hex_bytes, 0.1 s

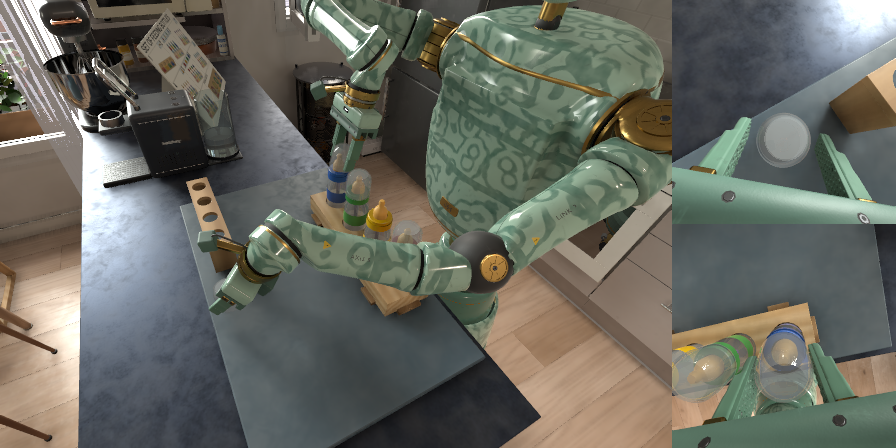R 28 406 625, -21 97 -11, -45 0 89, 50. L -179 528 367, -55 82 16, 27 0 96, 67. Base. Camera 572, 2 69 72, 100 -3 0

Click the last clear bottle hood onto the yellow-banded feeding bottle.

81B8008068077F180294E7F18048157FD8117FE652800800800
